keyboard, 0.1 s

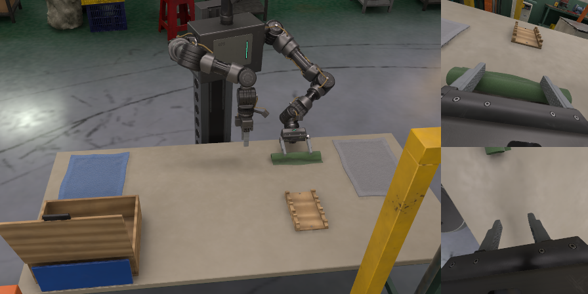R 124 1142 1458, 2 98 -17, 11 -17 -98, 51. L 367 1218 1473, 10 30 -95, -99 0 -10, 109. Base. Camera 1259, 1 63 78, 100 -1 0

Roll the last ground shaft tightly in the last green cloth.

L> d1 s4
